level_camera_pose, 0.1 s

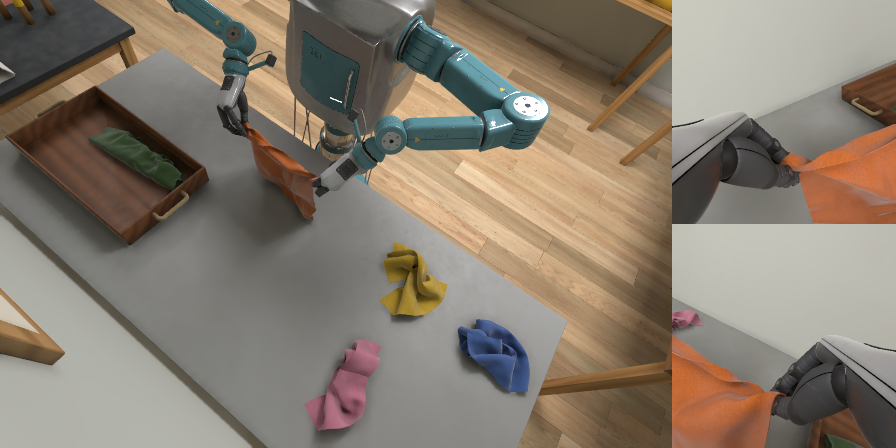R -159 752 670, 27 89 -37, -52 -19 -83, 0, tips 14 38 125, 21 48 125, 4 46 125. L 48 751 515, -34 91 25, 60 0 80, 0, tips 15 -44 125, 23 -51 126, 5 -46 126. Base. Camera 1792, 10 87 48, 99 -12 0
R460688418527589463448481417000t500500500i500500500m500500500 L512688379466591525560500580000t500500500i500500500m500500500 B500500500

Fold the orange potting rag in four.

R456693412524588459447476418000t503516494i499490495m501496498 L508693374467591525560500580000t501484494i497512495m500504498
